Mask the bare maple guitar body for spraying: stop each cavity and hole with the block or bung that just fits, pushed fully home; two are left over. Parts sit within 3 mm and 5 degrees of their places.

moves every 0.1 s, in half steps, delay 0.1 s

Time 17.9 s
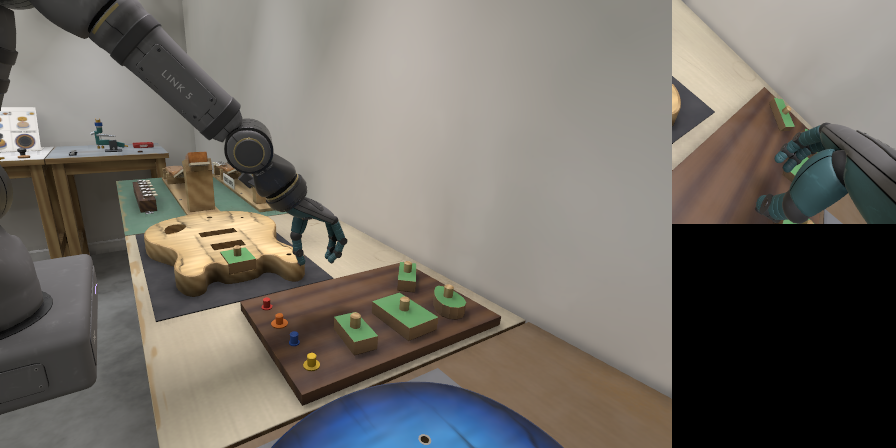C519 R497566393499600501596501529038t513515605i520565605m505564605e414471365

R576514393497570497500
R557530415497550499500
R536544447497528499500
R517538474497512499500
hold
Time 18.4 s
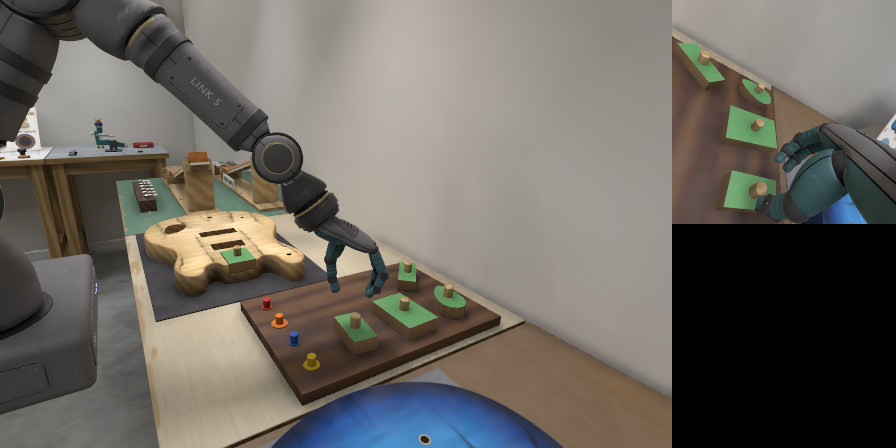C519 R509571375500600501599500489038t513515605i520565605m505564605e421476373

hold
hold
hold
hold
R500512500t500505500i500497500m501497500
R500522500t500510500i500491500m501492500
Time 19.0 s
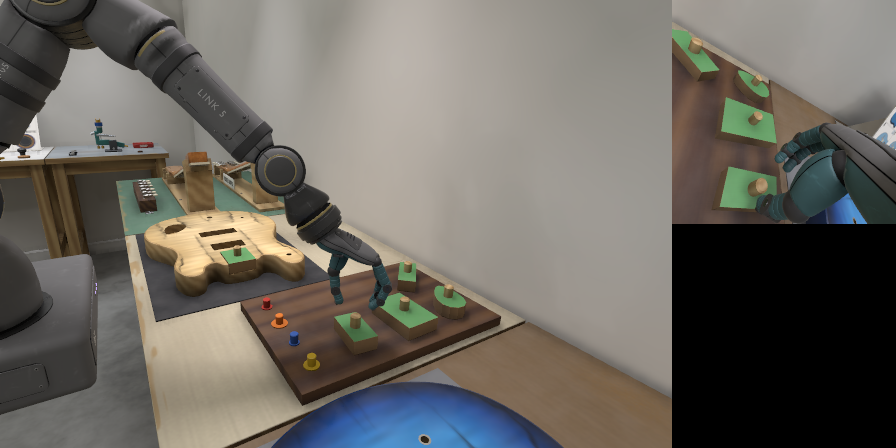C519 R510573374500600500599500488038t513515605i520565605m505564605e422477374

R500532500t500514500i500488500m500488500
R500536500t500509500i500488500m500488500
R500532500t500504499i500498499m500498499
R501526497t500502500i500498500m500498500
Ri500498500m500498500
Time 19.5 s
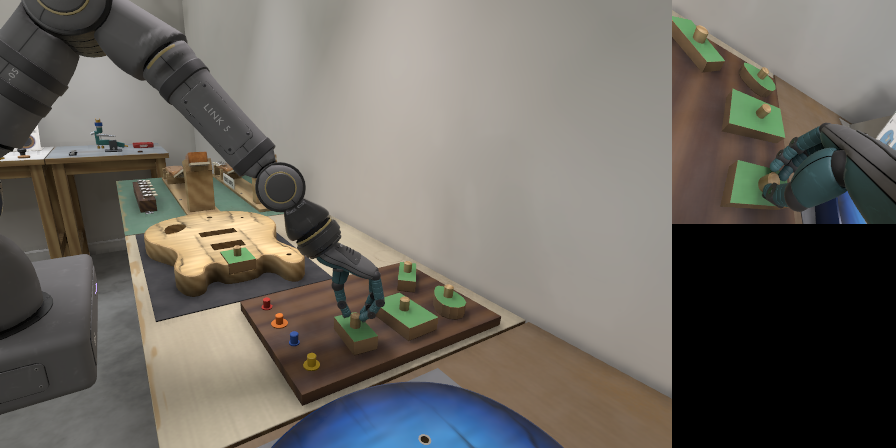C519 R509579374500600500599500488014t513527605i520553605m506553605e425480375

Rt500506498i500495499m500496499
R500502500t501510497i499494498m500495498
Rt501511496m500495498
Ri499495499
hold
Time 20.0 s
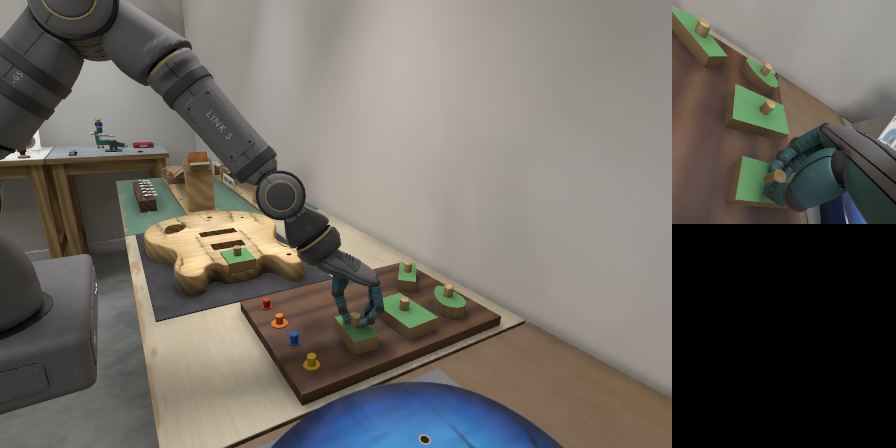C519 R509581374500600500599500488010t513529604i520550605m506551605e426480376

Rm499495498
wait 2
R502478499
R499454503
R486424517501492502500
R469412535501484502500
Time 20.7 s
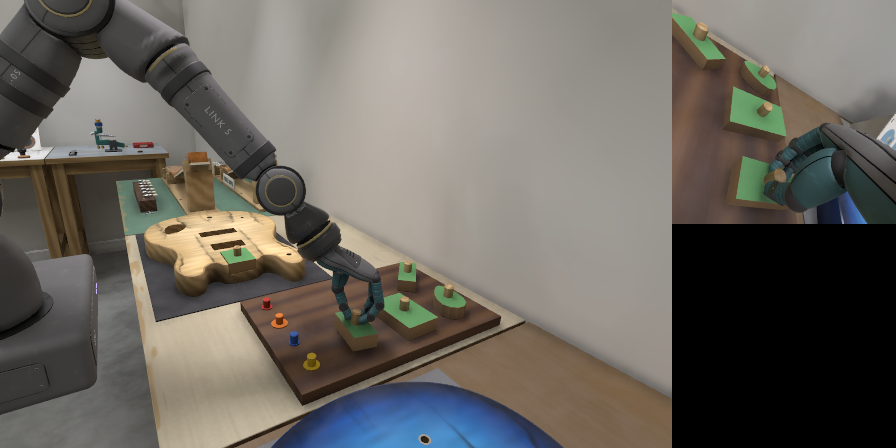C519 R510578374500600500599500488009t513529604i520550606m505550605e424479375

R446420561501468504500
R429442581500456506500
R416468595500446506500
R412484603500438506500
R409494604500432508500
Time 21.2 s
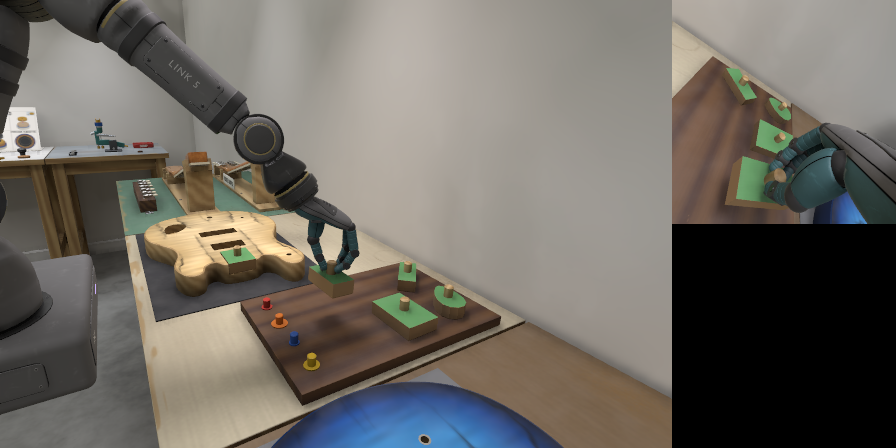C519 R498563387498600500599502512009t513529604i520550606m505550605e411470368

R409496606500428508500
R409498606499426509500
R409498606498424507500
R409500606498424507500
R409500606498424507500
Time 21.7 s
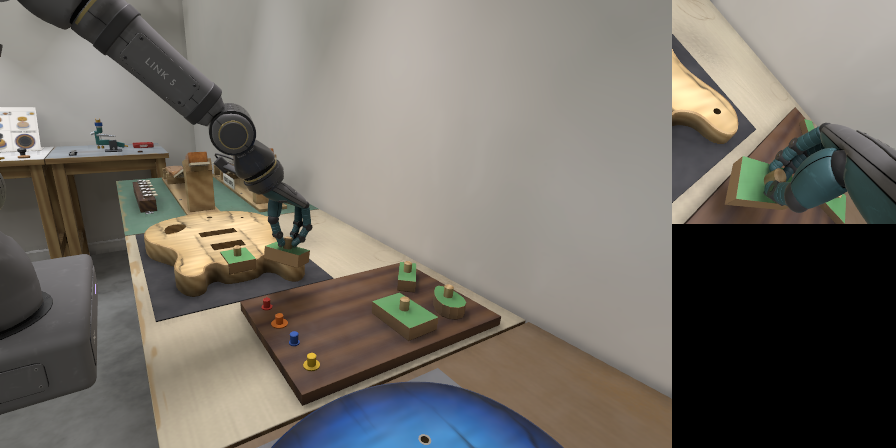C519 R478563409493600496580508559009t513529604i520550606m505550605e407468362

R410500608496424508500
R408500608496426508500
R408500608496430508500
R407500606495434506500t500509497i499494497
R409500604497440503500
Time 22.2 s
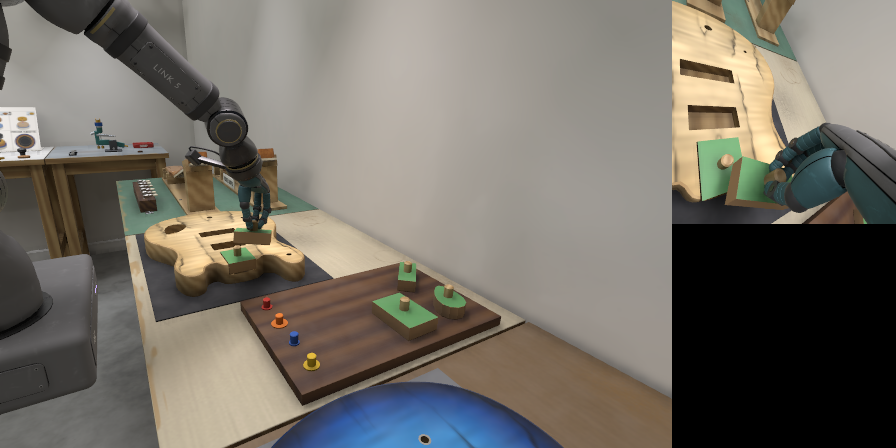C519 R456563434493599488532514594009t513529604i520550606m505550605e410470368

R413502598497448503500
R431514576499464503500
R455524550499478503500
R478522524
R492512509
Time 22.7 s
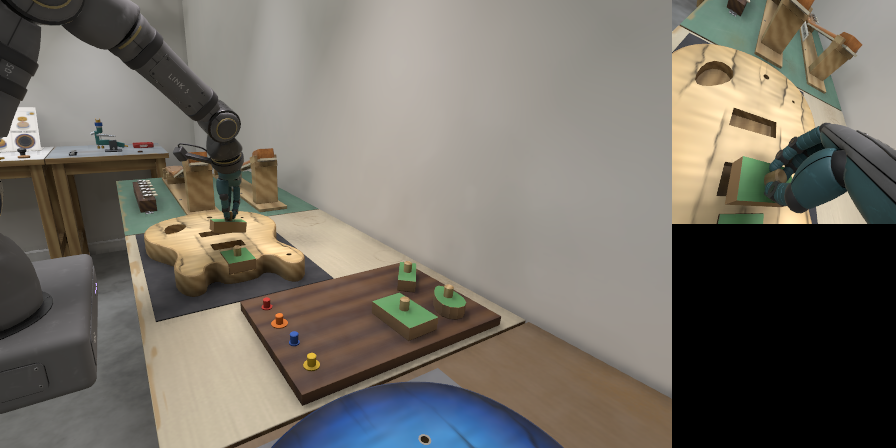C519 R442565450496599484503516599009t512529604i520550605m505550605e413473374

hold
hold
hold
R501510497503502495500
R501520496504504492500
R501524496504504492500
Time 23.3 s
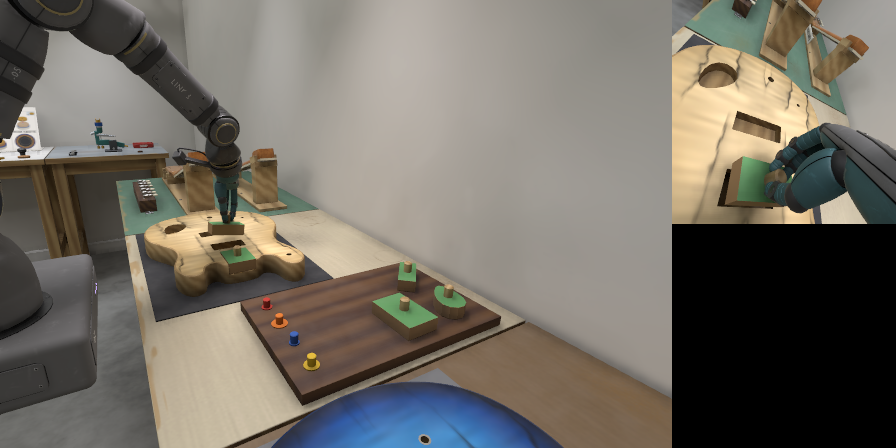C519 R441567452497599484502516599009t512529604i520550605m505550605e414473375

R501524497
R501520497
R502516499
R501510502
R499506503503500501500
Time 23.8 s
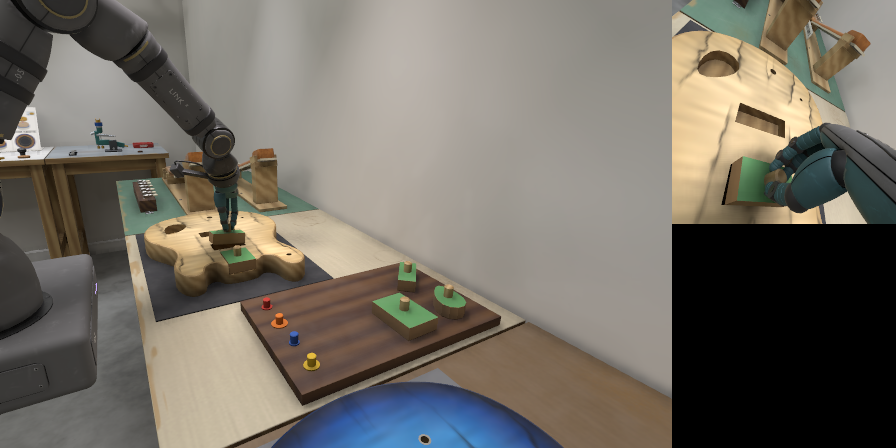C519 R441572451500599486504514599009t512529604i520550605m505550605e415474377

R500506500508500504500e509502495
R505506494513500509500
R508506493515500508500
R511506495516500505500
R507508496516500497500
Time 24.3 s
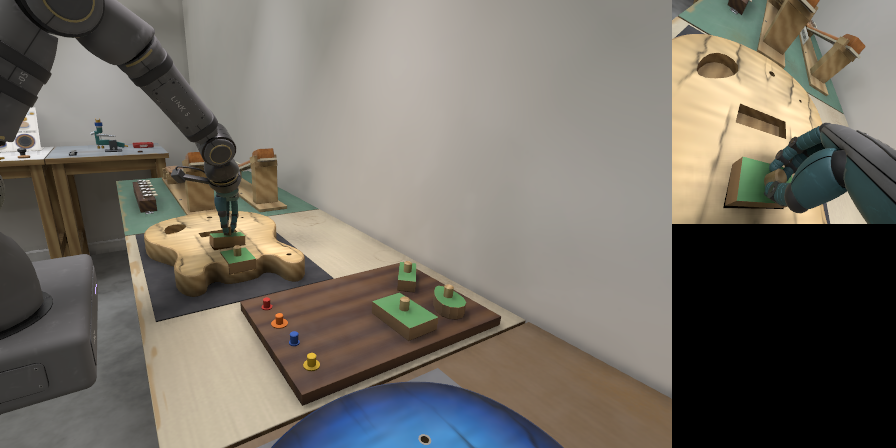C519 R441574451496600492504508600009t512529604i520550605m505550605e419475374

R500512494516500491500
R496516493513500488500
R496520493509500487500
R496522495
R499520496
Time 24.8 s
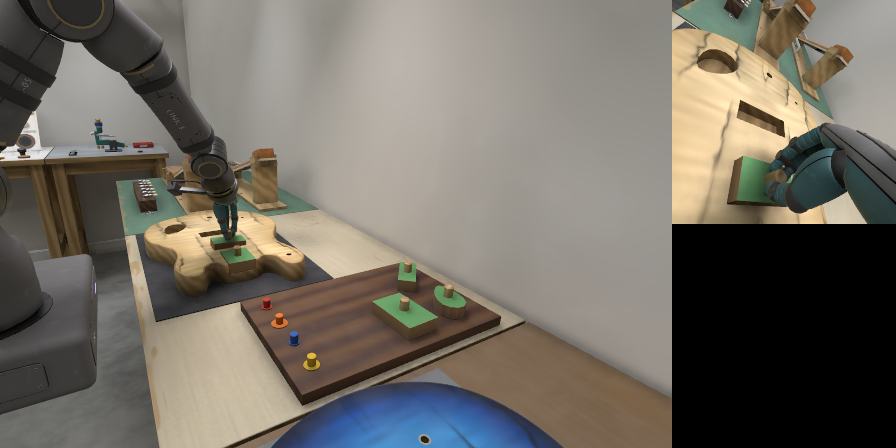C519 R441577450502600502504498600009t512529604i520550604m505550605e425477369

R500512500
R500506500
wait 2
Rt501507498i499496499
R502500499t500502500i500499500m500499500
R502498499t500499500i500501500m500501500
R502492499t500499500i500501500m500502500
R499474498t500498500i500502500m500502500
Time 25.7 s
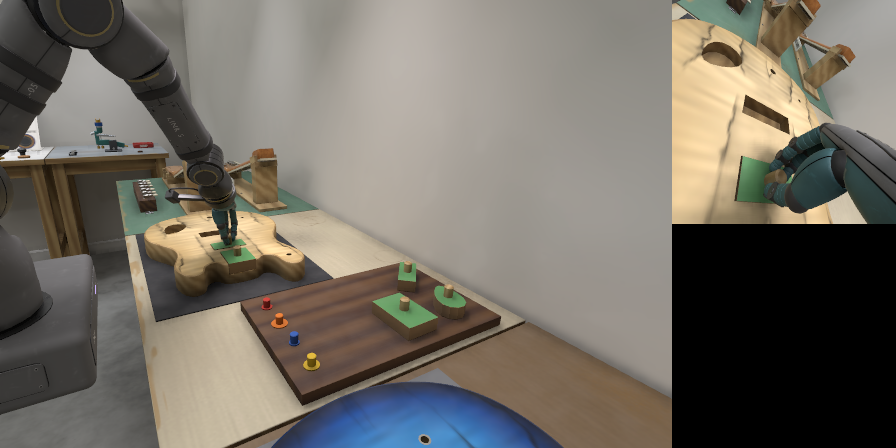C519 R441579450503600502504498600011t512527604i520551605m505551605e426478369

R506454498500502500500t500498500i500502500m500503500
R531438491500506500500t500494500i500506500m500506500
R562434483500510500500t500489500i500512500m500511500
R594446473500516500500m500510500
R613464467499522503500t501493500
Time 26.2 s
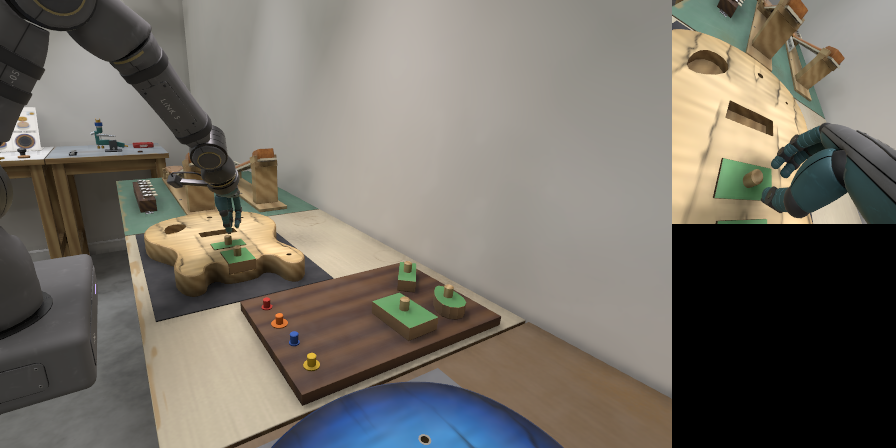C519 R447568449504600502507498600029t512519604i521560605m505560605e418473367

R625482463499526503500
R629492462499530503500
R631498462500532500500t500499500
R631500464500534500500
R631500464500534500500
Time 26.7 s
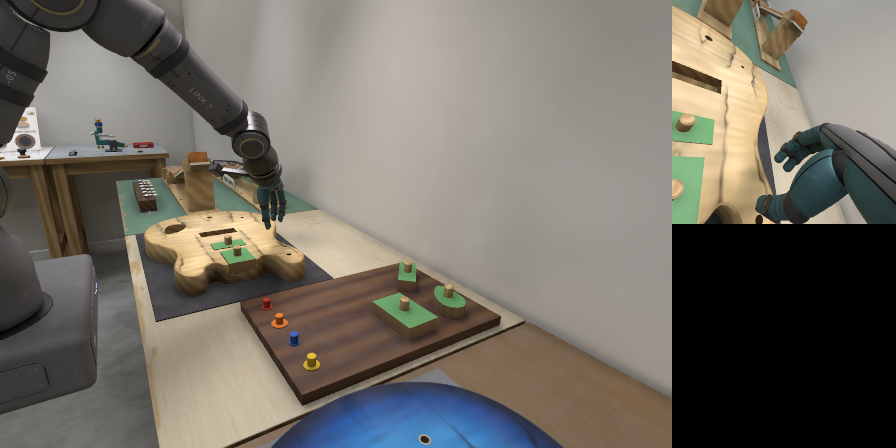C519 R474565441502600501527498596038t513514604i521564605m505564605e424476367

R629500464498536501500
R629500462500536500500
R629500462500536500500
R631500462500534500500
R629500464501534502500
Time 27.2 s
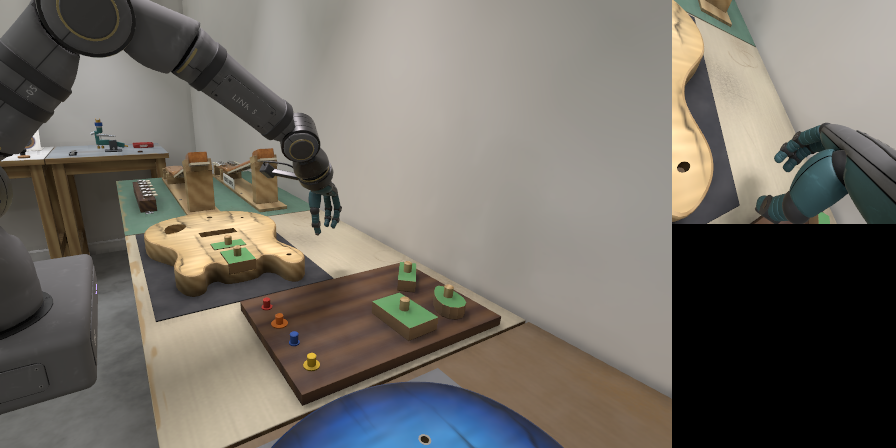C519 R499565434501600500549499587038t513514604i521564605m505564605e431482370

R629502464501532502500
R629504464500530500500
R627510465500526500500
R619518465500524500500
R587534475
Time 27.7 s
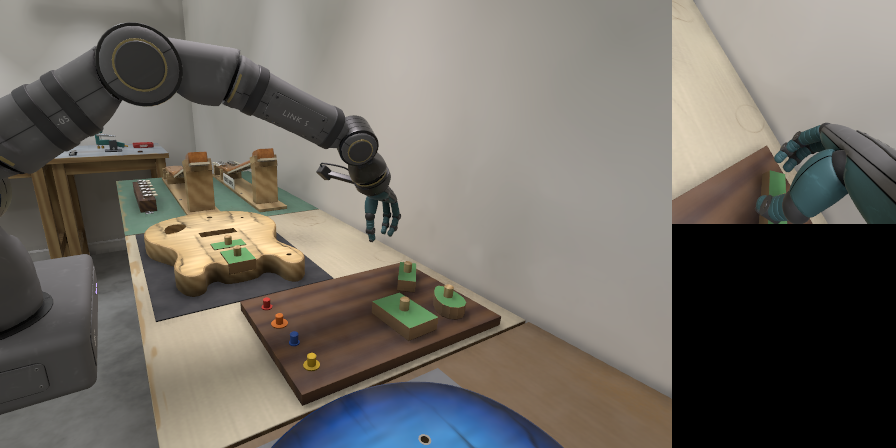C519 R526566427500600500568500573038t513514604i521564605m505564605e442497375

R552544484499510498500
R523534493
hold
hold
hold
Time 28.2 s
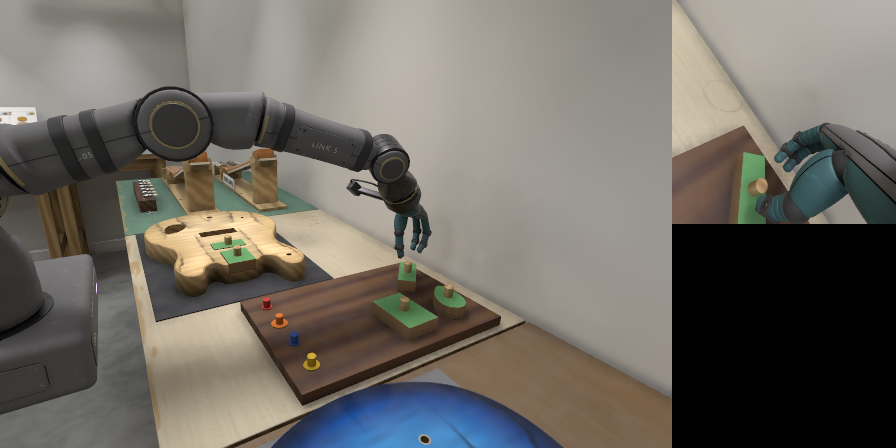C519 R538573423500600500573500568038t513514604i521564605m505564605e449512376

R500500500
hold
R500506500t500506500i499495500m500495500
R500516500t500511500i499490500m500489500
R499526498t500512500i500489500m500489500
R499532498t500510500i500490500m500490500
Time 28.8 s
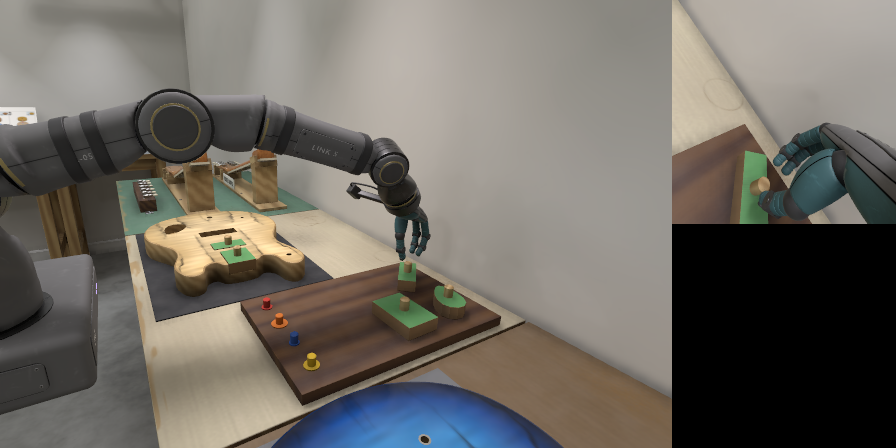C519 R538574423500600500573500568024t513521604i520557605m505557605e449512376

R499532498t500503499i500499500m500499499
R500528500t500499500i500500501m500499500
R500520500t500499500i500501500
R500510500t500504499i500497499m500497500
Rt501509498i499495499m500496499
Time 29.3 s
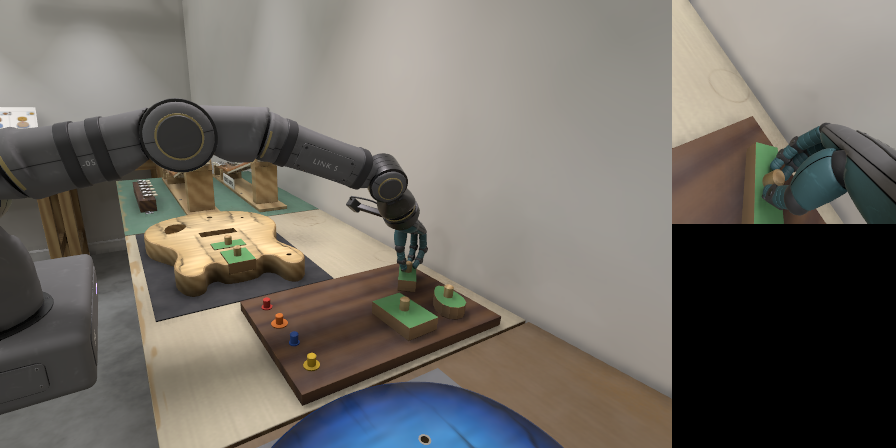C519 R538580423500600500573500568013t513527604i520552605m505552605e450515376

Rt500503500i500497500m500498500
Rt500501500i500499500
Rt500505499i499498499m500498499
Rt501509497i499496498m500496498
hold
Rt501509497i499495498m500495498
Ri499495499
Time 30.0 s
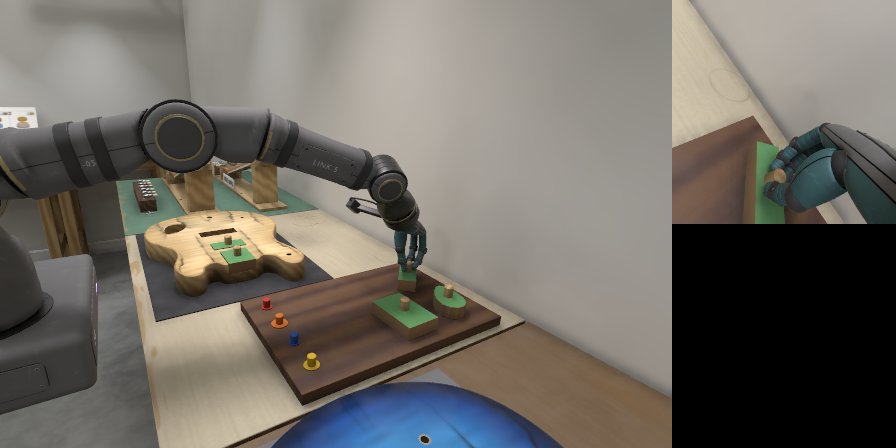C519 R538581423500600500573500568010t513529604i520551605m505550605e450515376

R500488500
R500466500
R487438504500502500500
R466414513501504502500
R437412526501510502500e444396522
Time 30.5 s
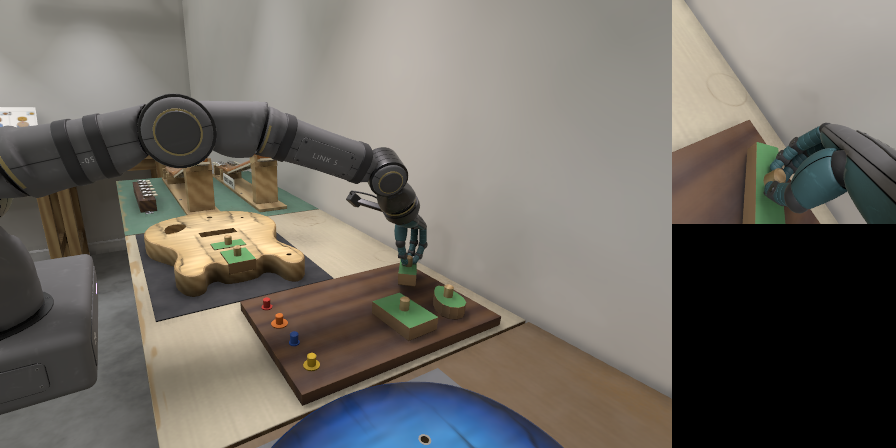C519 R538576424500600500574500568009t513529604i520551605m505550605e449512376

R407430539499516503500
R387454548497522505500
R376476551497526505500
R372490552498530507500
R372498554498532507500
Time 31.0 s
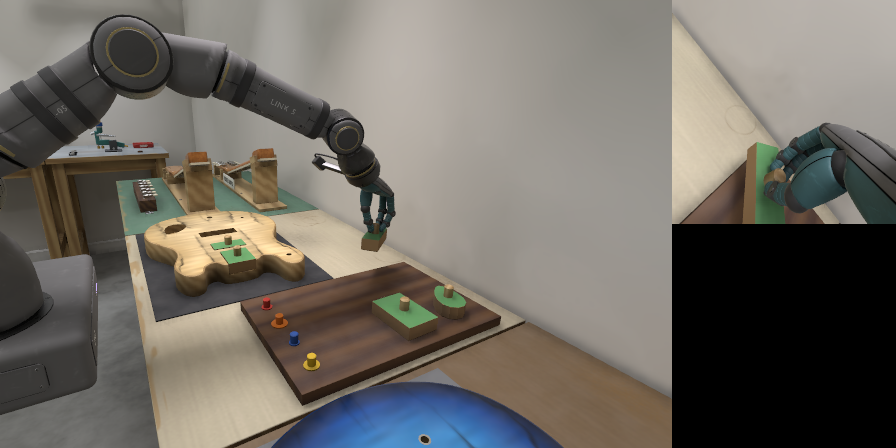C519 R519563432498600499581502558009t513529604i520551605m505550605e433491382

R372498554498532507500
R372498554498532507500
R370498555498534507500
R370500555498534507500
R371498557500534506500
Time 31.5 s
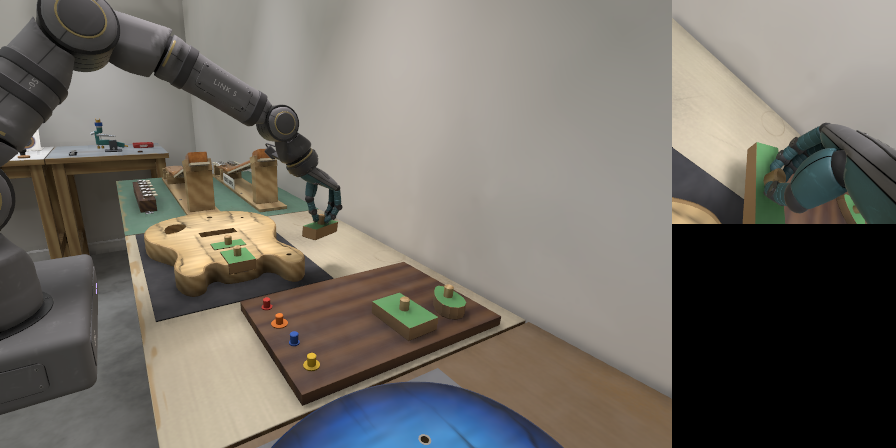C519 R488563445492600499593507535009t513529604i520551605m505550605e407482393

R372498554500534506500
R372498554500534506500
R372500554500534506500
R370500555500532506500
R370498555502530506500
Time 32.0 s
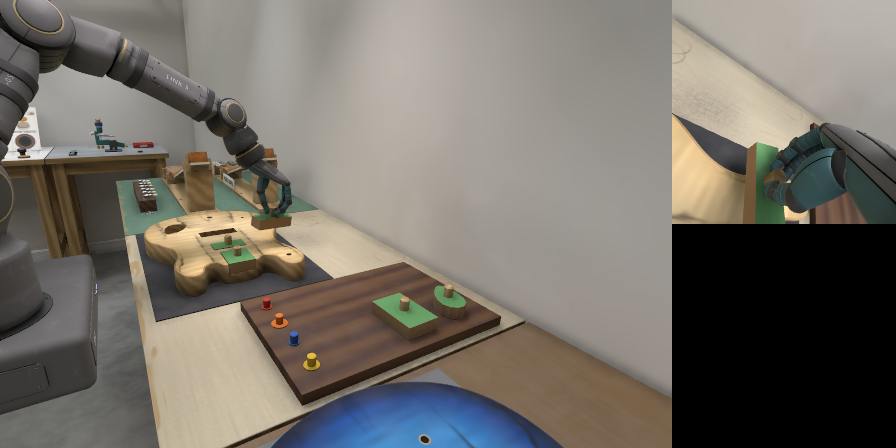C519 R460563457488599502599512511009t513529604i520551605m505550605e388484398

R372500554502528506500e431524515
R372500554502524506500e435528514
R391508546501520504500e448528514
R420522533
R455524518501508502500
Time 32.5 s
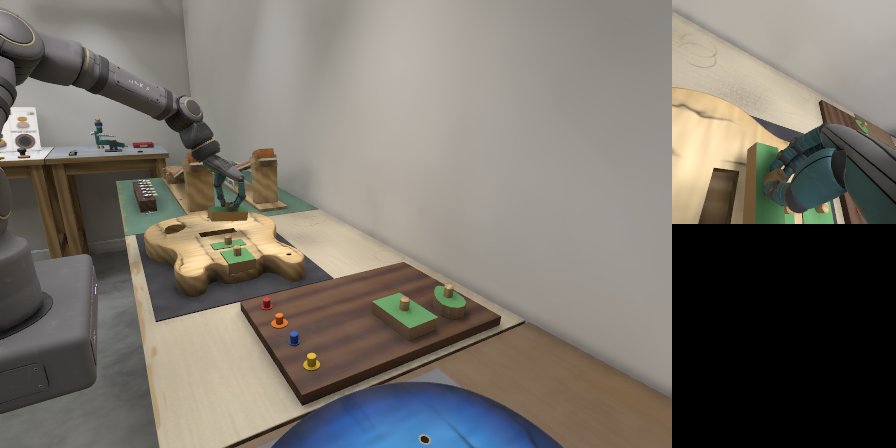C519 R434563468486599505599515493009t513529604i520551605m505550605e376489401

R481518508
hold
hold
Rt500508498m500496499
hold
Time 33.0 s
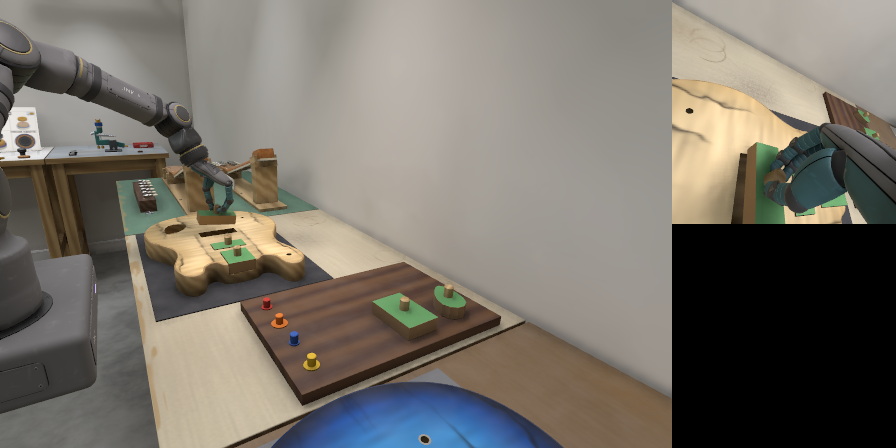C519 R430566470485599506598515490009t513529604i520551605m505550605e375490402

R501500497
R499508498501498497500
R497518499503496495500
R499524498
R499524498
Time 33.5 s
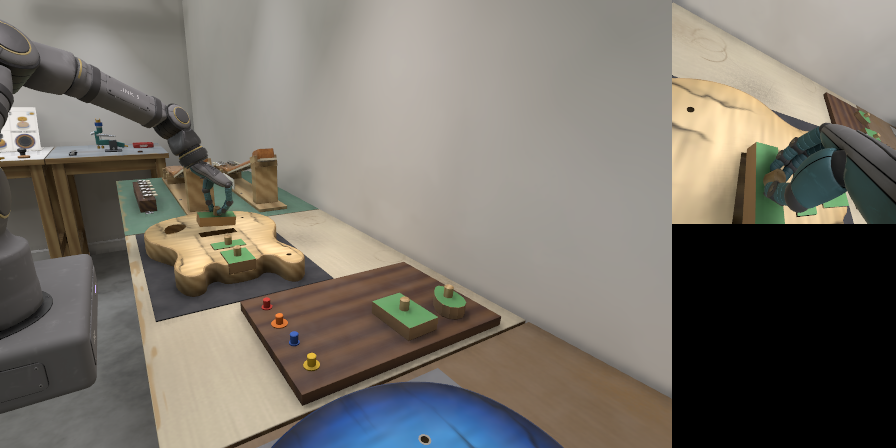C519 R430568470487599506599514492010t513529604i520551605m505550605e373491402

R502520499502498499500
R502516499
R503510497
R505506494497500499500
R501504497492500496500
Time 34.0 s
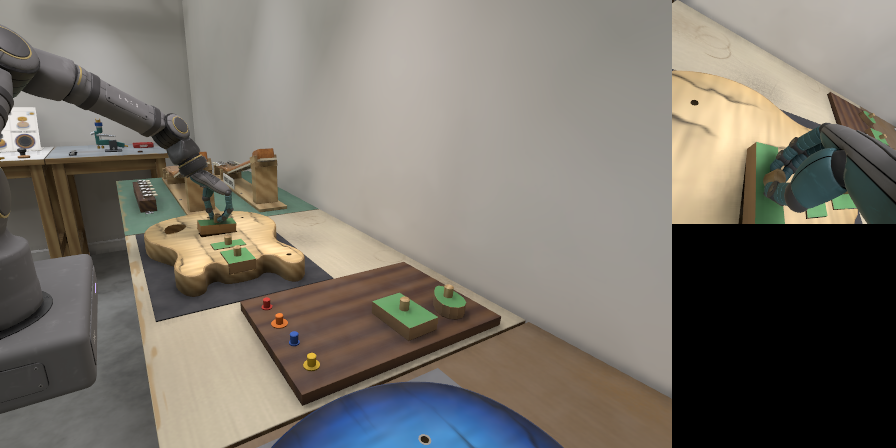C519 R430572470487599507599513493010t513529604i520551605m505550605e373492403

R501504502487500491500
R500504508484500490500
R503506510486500490500
R500508506494500487500
R498512501502500485500
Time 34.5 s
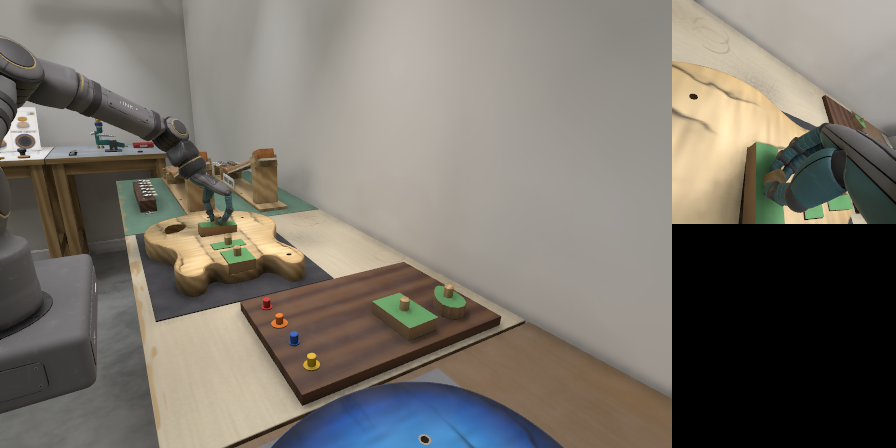C519 R430574471494600498599506492010t513529604i520551605m505550605e372497406

R495516497506498486500
R494520495507498489500
R497522497
R499520498503500497500
R499514498
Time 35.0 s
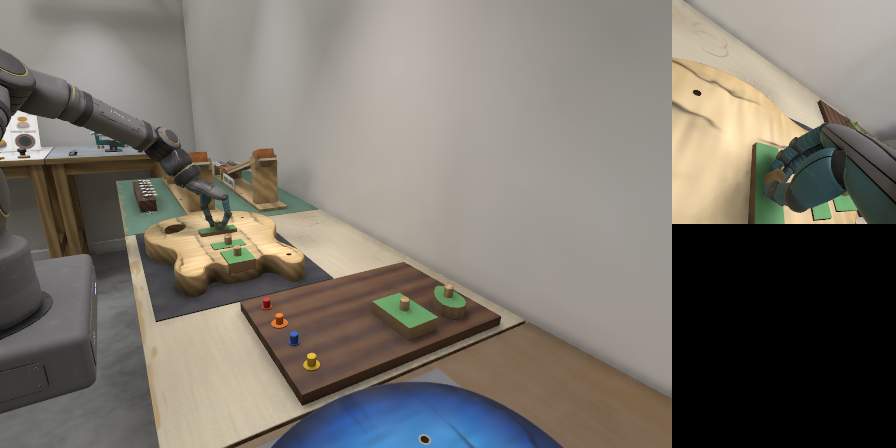C519 R429577471502600501600498493010t513529604i520551605m505550605e368499406

hold
hold
R502502499
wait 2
Rt500504499i500498499m500498499
R502500499t500501500i500500501m500499500
R502498499t500499500i500501500m500501500
R502492499t500498500i500502500m500502500
R501474497t500498500m500503500
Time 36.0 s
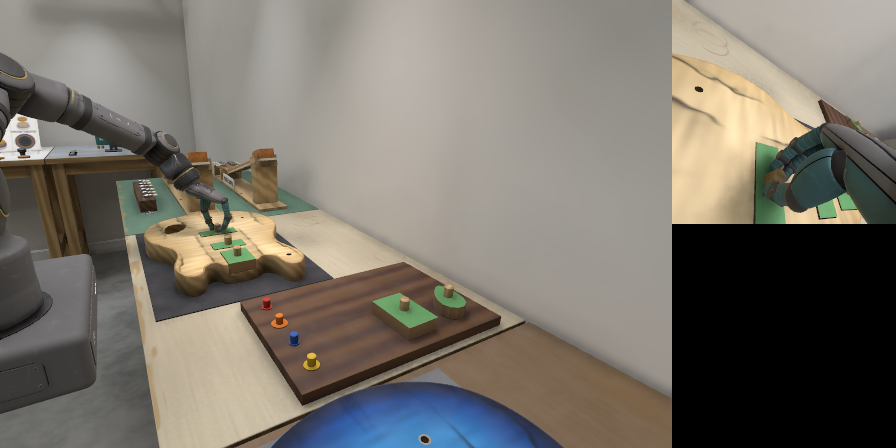C519 R429579471502600502600498493012t513527605i520552606m505551605e367500406

R507452496t500497500i500503500m500503500
R531436480t500492500i500508500m500509500
R562434462t500489500i500511500m500511500
R592448446498502501500
R610466435m500505500
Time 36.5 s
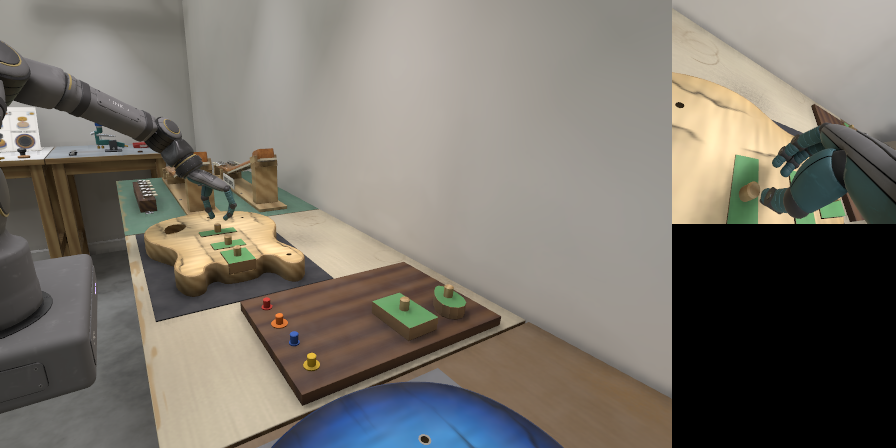C519 R433569468502600502600498493028t512520605i520560605m505559605e369494403

R619484430t500497500
R622494429
R622498429499502498500
R622498429
R620498427
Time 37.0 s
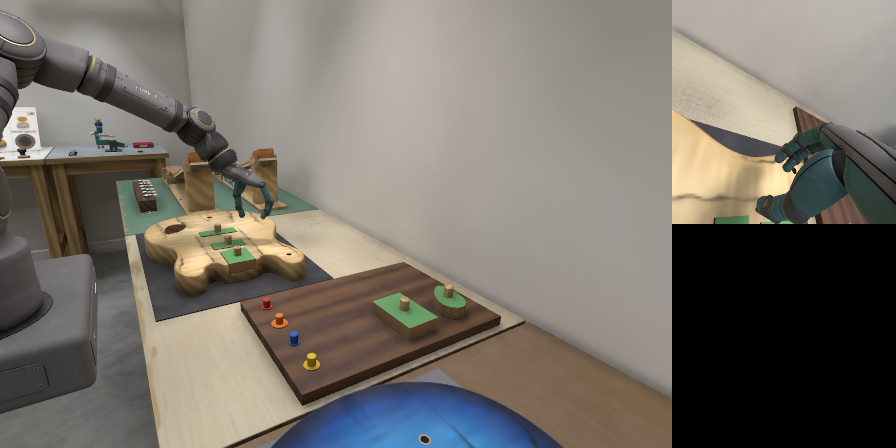C519 R457565454502600501600498492038t512514605i520565605m505564605e379488401

R620500427
R620500427
R622500427499502498500
R622498429
R622500427
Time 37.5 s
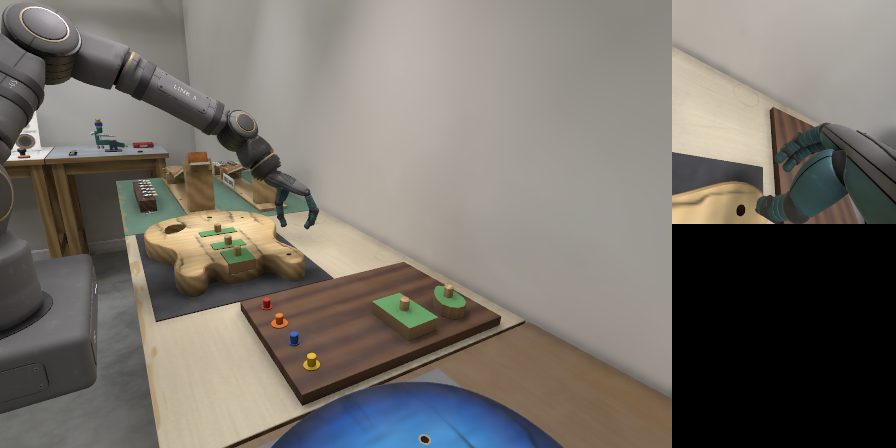C519 R486565437503600500600497491038t512514605i520565605m505564605e398487401

R622498429500502500500
R620500427
R620498429499502498500
R620500427
R622498427
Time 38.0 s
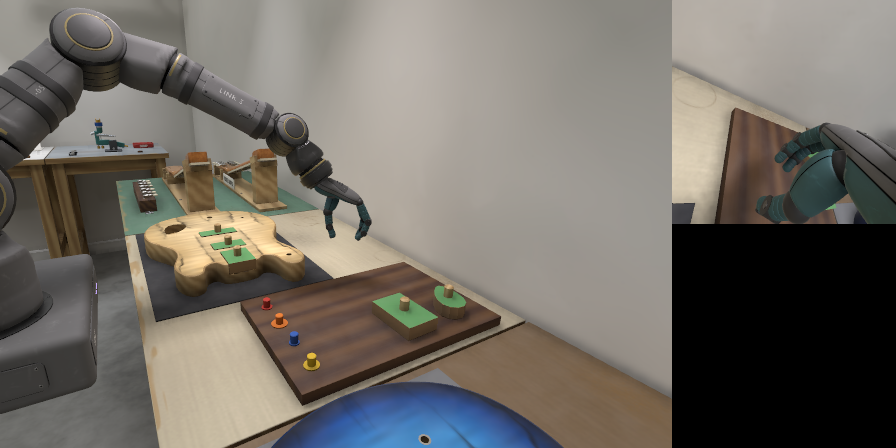C519 R512565422503600500599497489038t512514605i520565605m505564605e418490397

R622500427
R622500427502502499500
R620502427
R619508430
R611518434
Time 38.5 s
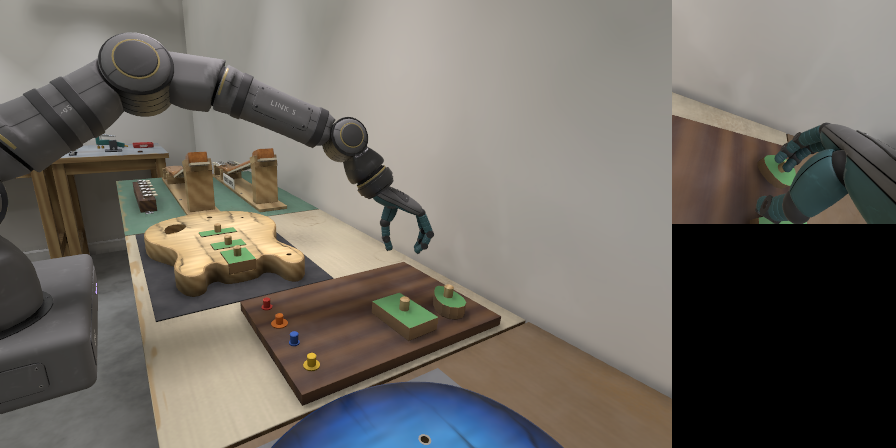C519 R538565407503600500599497488038t512514605i520565605m505564605e438502387

R583534449499500498500
R551544468
R522536485
hold
R502506499
